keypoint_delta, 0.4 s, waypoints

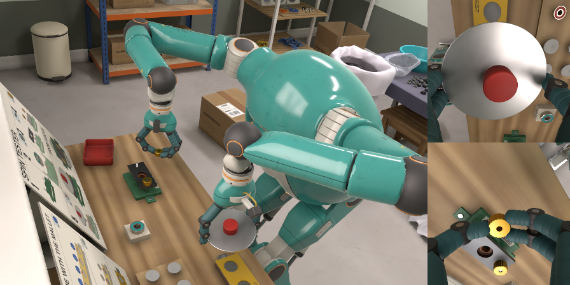R -84 732 989, -1 100 -1, 99 1 -16, 15, tips 0 -18 129, 12 15 131, -12 15 131. L 100 670 650, 0 100 0, -89 0 -46, 93, tips 0 58 146, 12 -53 147, -12 -51 147. Base. Camera 797, 6 56 82, 99 -10 0

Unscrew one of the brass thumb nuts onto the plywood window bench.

R524504513524500513476500489t500508496i500493496m500492496 L500499500514501507487501493t500484501i500514501m500507500
